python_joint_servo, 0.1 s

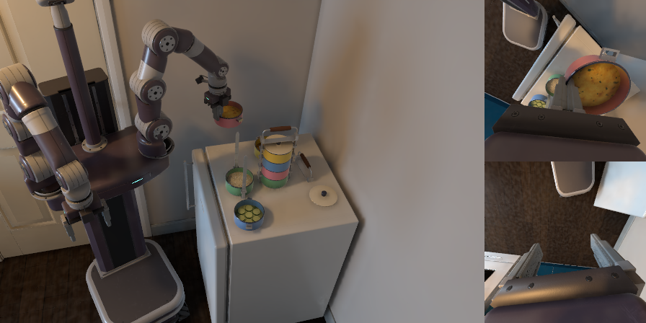R joints -11 -2 10 127 0 45 11, 321 -137 283, 0 0 -100, 0 100 0, 94. L joints 94 -1 10 127 -1 43 -83, 38 461 274, -1 1 -100, -18 98 1, 4. Torso joints 788. Base. Camera 1173 -200 1303, -59 41 -70, 54 84 4
right.servo_j([-0.195, -0.036, 0.169, 2.220, -0.002, 0.789, 0.196])
right.gripper.move(0.094)
left.servo_j([1.643, -0.014, 0.179, 2.218, -0.016, 0.747, -1.455])
left.gripper.move(0.004)
torso.move(0.788)
base.move(0.000, 0.000, 0.000)

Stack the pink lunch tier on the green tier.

right.servo_j([-0.194, -0.033, 0.174, 2.222, 0.000, 0.779, 0.194])
left.servo_j([1.488, -0.110, 0.116, 2.226, -0.016, 0.895, -1.520])
left.gripper.move(0.000)
torso.move(0.791)
